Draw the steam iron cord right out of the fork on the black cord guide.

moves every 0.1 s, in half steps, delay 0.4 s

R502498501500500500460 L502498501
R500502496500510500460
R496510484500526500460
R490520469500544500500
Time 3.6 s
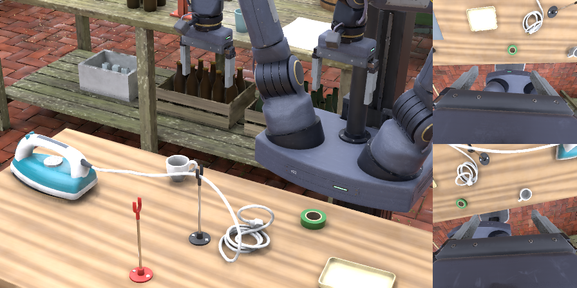C530 R498679632500600500417500556110e520626707 L570669593500600500417500556110e642625620

R485526457500560500460 L502500501
R481534445500568500461
R477540436499570502500
R475542430499570502500
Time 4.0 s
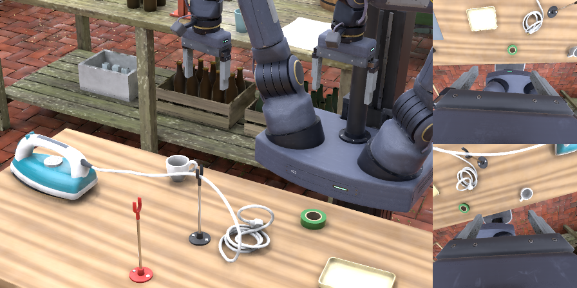C530 R497680629500600500425500566088e519626705 L570669592500600500417500556110e642625620

R475544428499570502500
R475546430497570501500
R476550433497572501500
R480552442498570499500
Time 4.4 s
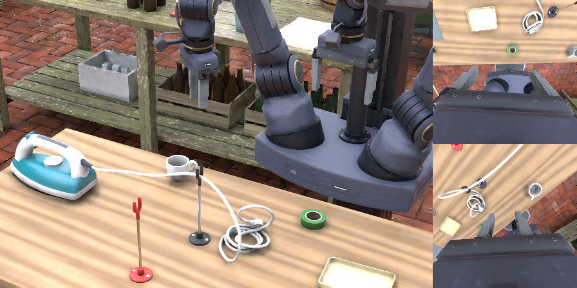C530 R493688617500600501466499594042e516628693 L570669592500600500417500556110e642625620

R482556451500572500500
R488552465499566502500
R493548480499558502500
R498538492497542501500
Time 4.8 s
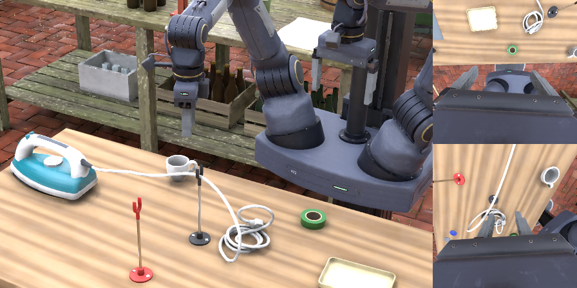C530 R488698602500600500517500598042e513632677 L570669592500600500417500556110e642625620

R499530497499526502500
R500516500500512500500
R502506501
hold
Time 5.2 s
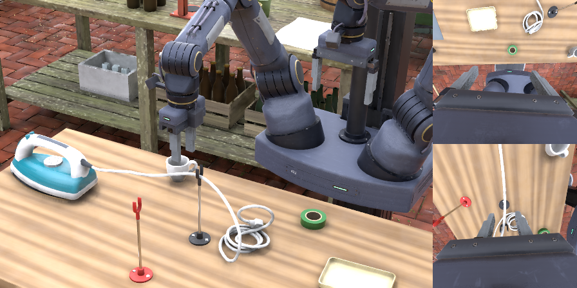C530 R485710595500600501559499581042e513636667 L570669592500600500417500556110e642625620

hold
hold
hold
hold
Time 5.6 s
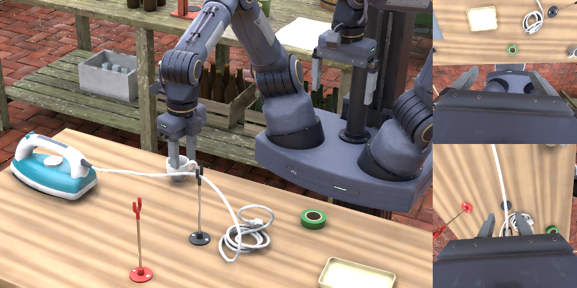C530 R485713594500600500566500575042e513636666 L570669592500600500417500556110e642625620

R501496503
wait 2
R502500504
R502512504
R502526504
R503540506
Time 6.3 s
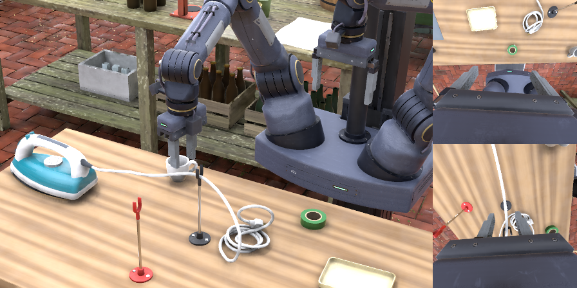C530 R485713595500600500566500575042e513636666 L570669592500600500417500556110e642625620

R502542508
R500536507
R501526505
R502512504
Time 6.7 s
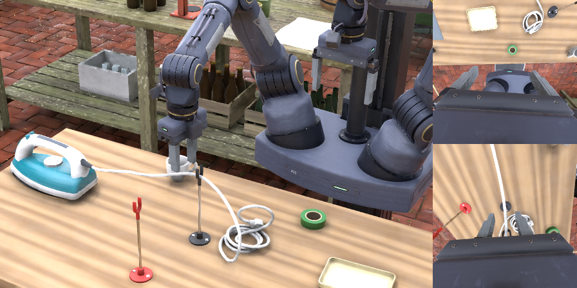C530 R485717595500600500566500576042e512637666 L570669592500600500417500556110e642625620

hold
R502498501
R502498501500498500460
R502498501500498500460
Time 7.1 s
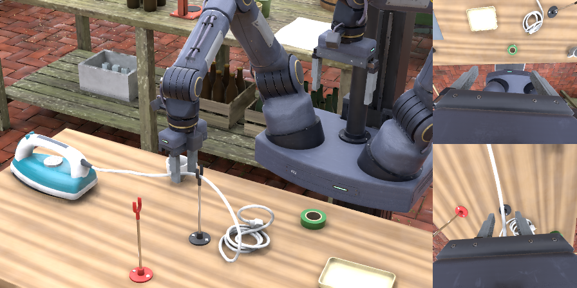C530 R486724596500600500566500575042e512637665 L570669592500600500417500556110e642625620

R502498501500500500460
hold
hold
R501500503500500500468
hold
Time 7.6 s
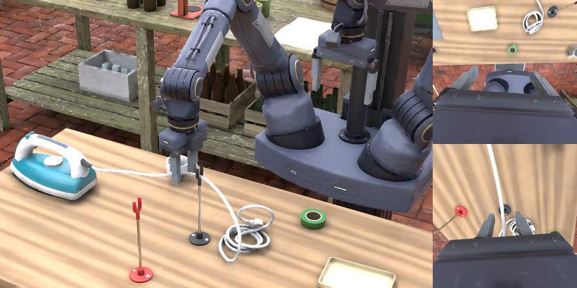C530 R486724596500600500565500576042e512637665 L570669592500600500417500556110e642625620

hold
hold
hold
hold
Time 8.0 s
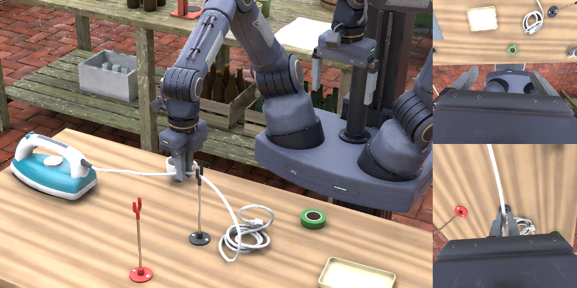C530 R486724596500600500565500576006e512637665 L570669592500600500417500556110e642625620

hold
R495482504
R491464508
R485448514
R484442521
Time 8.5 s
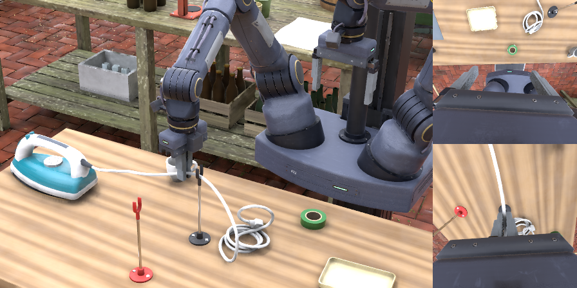C530 R486724596500600501565499576006e512638665 L570669592500600500417500556110e642625620

R495452536
R509468549
R521484556
R523494557
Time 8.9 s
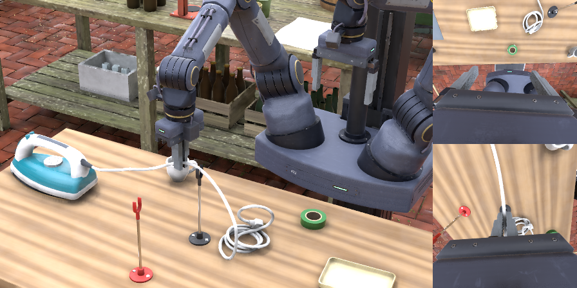C530 R483716598500600500565500576006e512636667 L570669592500600500417500556110e642625620

R520500546500500500500
R516500532
R511500518
hold
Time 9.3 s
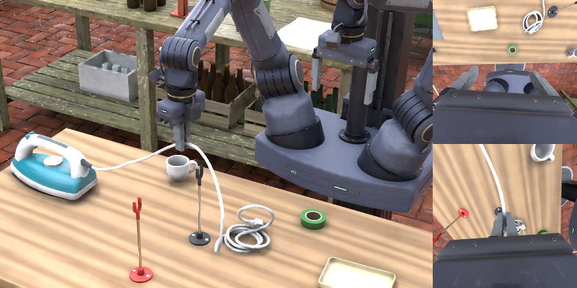C530 R485710608500600500565500576006e514632676 L570669592500600500417500556110e642625620

hold
hold
R503514499
R504536498
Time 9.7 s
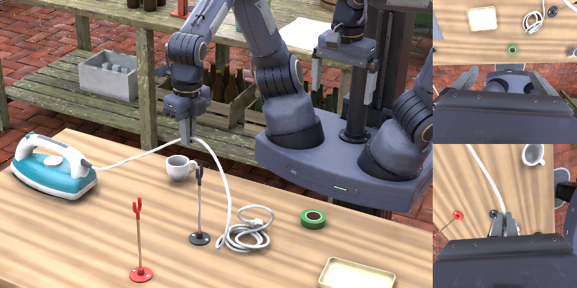C530 R487711614500600500565500576006e515629683 L570669592500600500417500556110e642625620

R506562497
R507578495
R508596493
R508602493
R508598493e478528455
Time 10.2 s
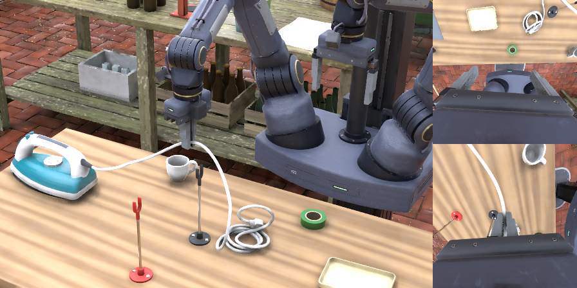C530 R488715613500600500565500576006e515630682 L570669592500600500417500556110e642625620

R508594493
R508582493
R507568495
R506548497
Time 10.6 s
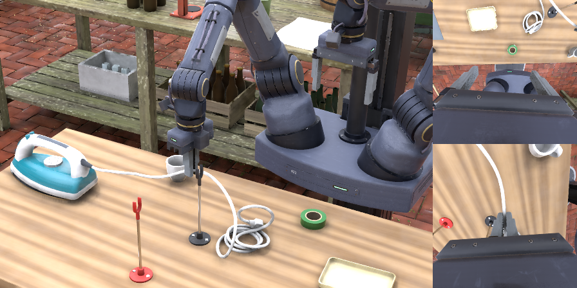C530 R489734612500600501565499576006e512633673 L570669592500600500417500556110e642625620

R504534500
R503516499
hold
hold
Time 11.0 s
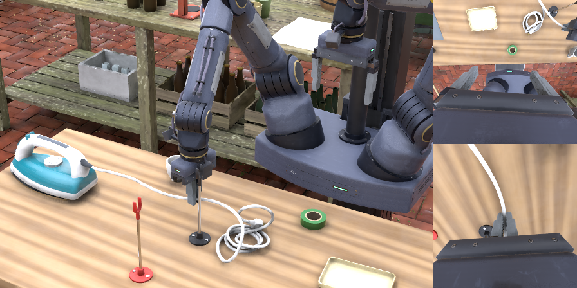C530 R491752610500600500565500576006e509640664 L570669592500600500417500556110e642625620

hold
hold
R502498501500500500536
hold
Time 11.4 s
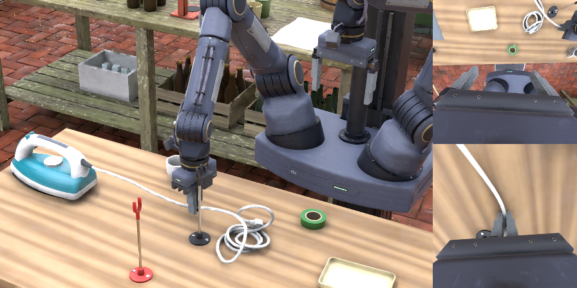C530 R491757610500600500565500576006e508642661 L570669592500600500417500556110e642625620

hold
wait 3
R501496503
R501482503
R502462501
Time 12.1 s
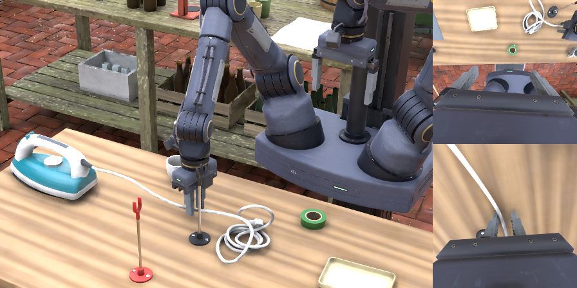C530 R491757609500600500565500576032e508641661 L570669592500600500417500556110e642625620

R502434501
R502414501
R499398502
R501394503
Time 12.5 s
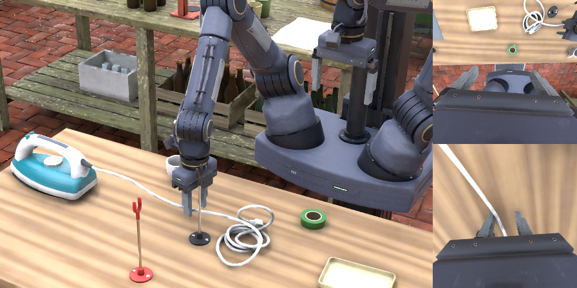C530 R491755610500600500565500576042e508641662 L570669592500600500417500556110e642625620

R502388501
R502390501
R500392500
R501402503
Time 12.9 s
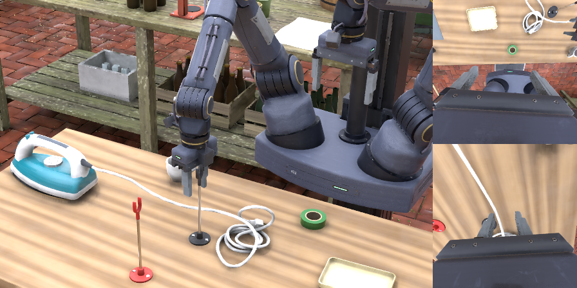C530 R491739610500600500565500576042e512635670 L570669592500600500417500556110e642625620

R502422501
R502444501
R501472503
hold
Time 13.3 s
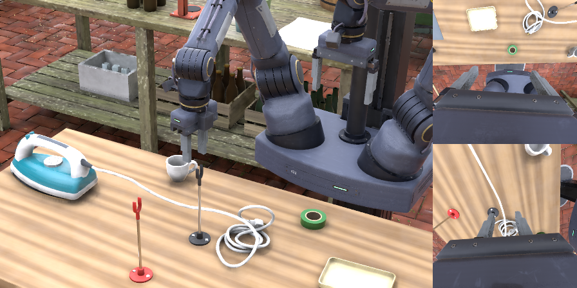C530 R491715610500600500565500576042e516630679 L570669592500600500417500556110e642625620

R502500501
hold
hold
hold
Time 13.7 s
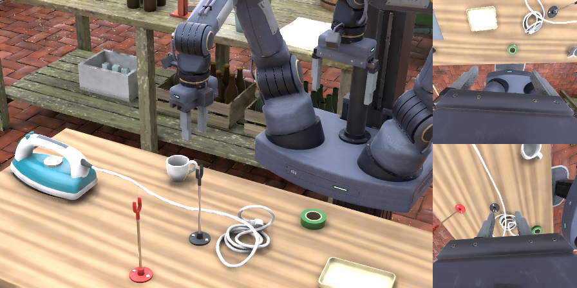C530 R491703610500600500565500576042e517629682 L570669592500600500417500556110e642625620

hold
hold
hold
hold
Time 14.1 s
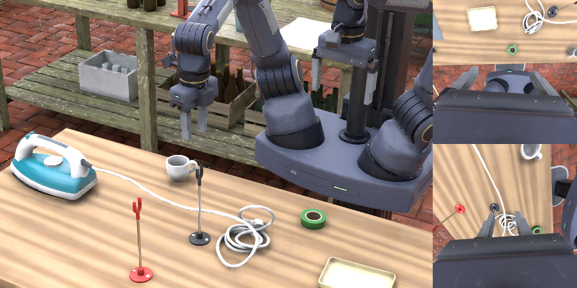C530 R491703609500600500565500576042e517629682 L570669592500600500417500556110e642625620

hold
hold
hold
hold
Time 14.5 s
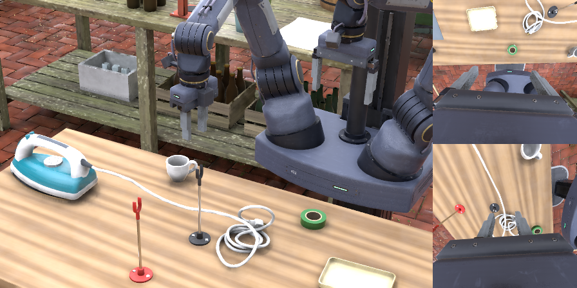C530 R491703609500600500565500576042e517629682 L570669592500600500417500556110e642625620

hold
hold
hold
hold
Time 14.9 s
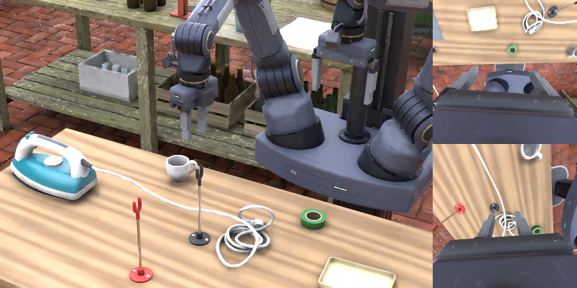C530 R491703609500600500565500576042e517629682 L570669592500600500417500556110e642625620

done
